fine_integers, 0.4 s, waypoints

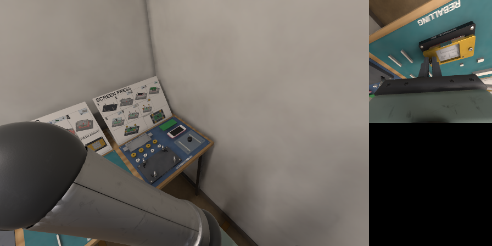R 412 178 50, 29 -10 -95, 31 95 -1, 7. Base. Camera -7 92 707, 54 -51 -67, -69 -72 0
41192,17831,5036,4431,27953,-833,739,0,0,0

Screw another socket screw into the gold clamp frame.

41380,17543,5054,-787,31208,-64,34,4,14,1
